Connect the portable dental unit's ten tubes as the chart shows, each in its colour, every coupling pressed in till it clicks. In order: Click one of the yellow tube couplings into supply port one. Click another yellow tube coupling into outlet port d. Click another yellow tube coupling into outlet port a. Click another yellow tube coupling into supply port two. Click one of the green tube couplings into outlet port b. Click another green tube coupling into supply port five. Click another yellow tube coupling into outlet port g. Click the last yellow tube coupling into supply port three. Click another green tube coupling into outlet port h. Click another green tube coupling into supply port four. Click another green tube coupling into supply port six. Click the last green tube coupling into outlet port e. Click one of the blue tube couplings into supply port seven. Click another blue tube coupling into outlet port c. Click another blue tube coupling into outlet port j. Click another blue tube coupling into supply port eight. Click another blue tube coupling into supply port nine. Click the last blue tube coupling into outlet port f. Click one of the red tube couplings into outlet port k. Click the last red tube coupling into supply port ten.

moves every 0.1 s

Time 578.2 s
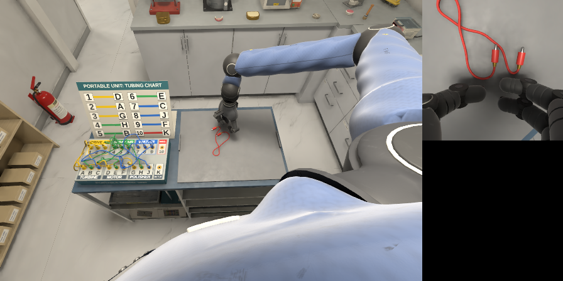C559 R517713404501600501444500583017t500479659i515519660m485519660e613586381 E475558

R489510492503500502500
R488514490504500502500
R488514491504500502500
R493514494503500502500
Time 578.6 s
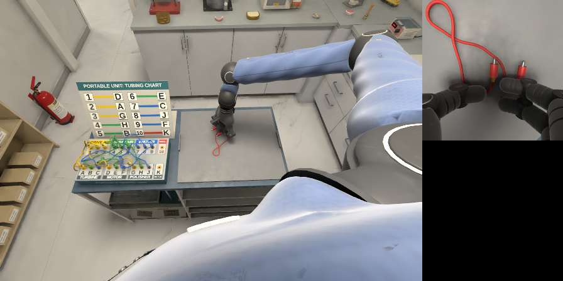C559 R512719401498600505444495582017t500479659i515519660m485519660e612590380 E475558

R498511497
R500507498
R499504498
hold
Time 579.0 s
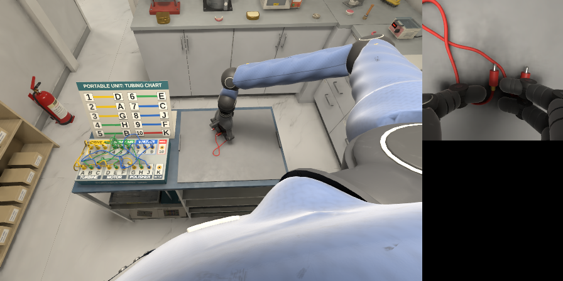C559 R511723401497600506444493583017t500479659i515519660m485519660e612593379 E475558

R500501498
hold
Ri500500501
Rt500504500i500497501m500496500
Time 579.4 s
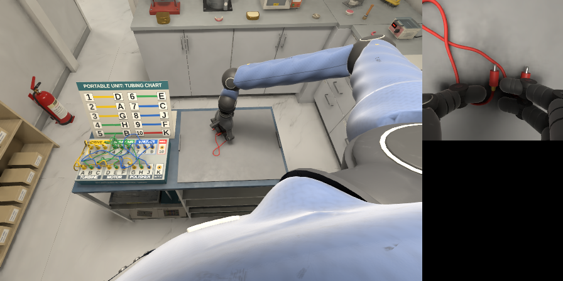C559 R511723401496600507444492582017t500479659i515519659m485519660e612593379 E475558

Rt500505500i500496501m500495500
Rt500505500i500496500m500495500
Rt500504500i500495500m500495500
Rt500504500i500496500m500495500
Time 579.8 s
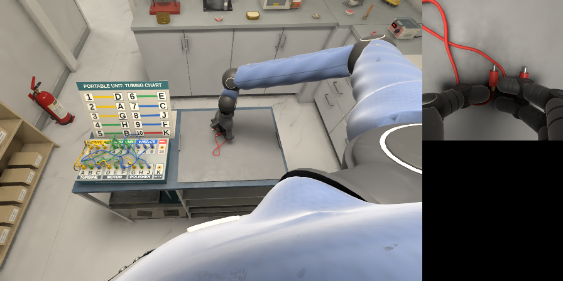C559 R511723401496600507444492582007t500485659i515514659m485514660e612593379 E475558

Ri500496501m500495500
Rt500504500i500502501m500495500
Rt500504500m500496500
Rt500502498i500499500m500499499
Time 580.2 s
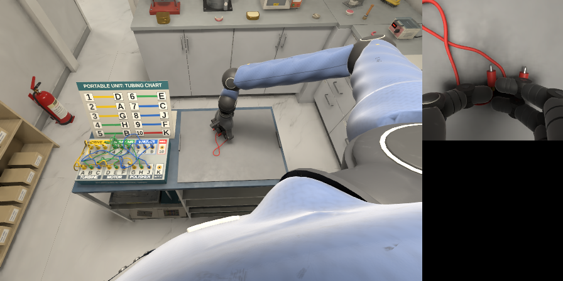C559 R511723401496600507444492582000t500489659i515513659m485508660e612593379 E475558

Rt500502498i500496500m500498499
R500500499
R500498499m500498499
R500496499t500503498i500497499m500498499
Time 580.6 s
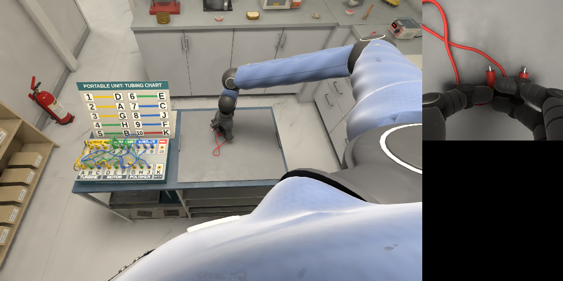C559 R511723401496600507444492582000t500489659i515512660m485507660e612592379 E475558

R499492499t500504497i500496498m500497498e498494503
R499488499t500505497
R500484498i500495498m500497498
R500481498m500497498
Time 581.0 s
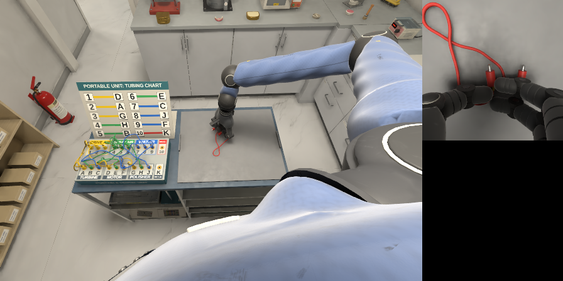C559 R511719401497600506444493582000t500489658i515511660m485507659e613590379 E475558

R499481499t500506497
R499486499t500506496i500494497m500496498
R499492499t500505497i500495498m500497499
hold
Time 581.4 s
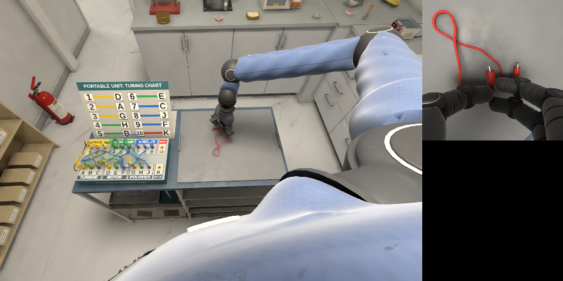C559 R511713401497600506444493582000t500489658i515511660m485505659e613588380 E475558

Rt500505497
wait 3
R500498499
R500497499
hold
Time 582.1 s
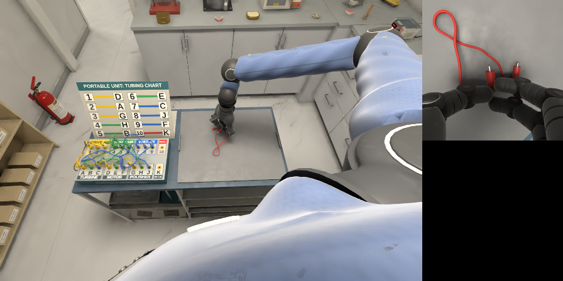C559 R511713401497600506444493582000t500489659i515511660m485505659e614587380 E475558

hold
R499499499
hold
R499492499
R499480499
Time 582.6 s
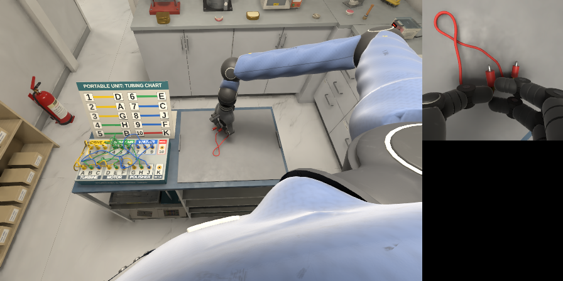C559 R511710401497600506444493582000t500489659i515511660m485505659e614587380 E475558

R498460499500498500500
R495438499500495501500t500506497i500494498e509471503
R490423500500489506500e521464497
R485417503500482513500t500507496i500493497m500497498e533465487
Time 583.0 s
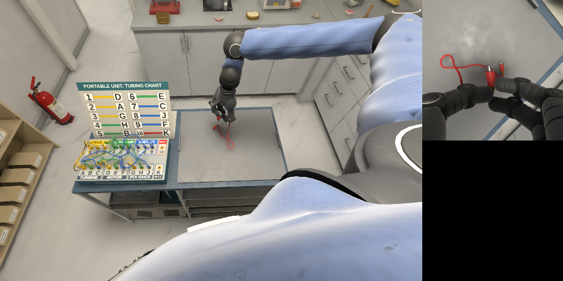C559 R508682401489599507434488575000t500489659i515511660m485505659e619576380 E475558

R484415504500478517500t500509495i500492496m500495498e538466481
R482414504500476518500t500510494i500491496m500494497
R480413505501475518500t500511493i500490495m500494497
R479414506502475517500t500512492i500489494m500493496
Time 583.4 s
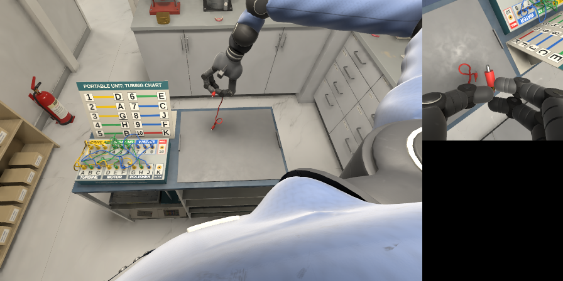C559 R499645404463593500418467547000t500490659i515511660m485504659e632562373 E475558

R482415504503476515500i500489494e516477489
R488415502504477513500m500492496e512476492
R494425501506477511500e510480493
R500443499508477509500e510486494
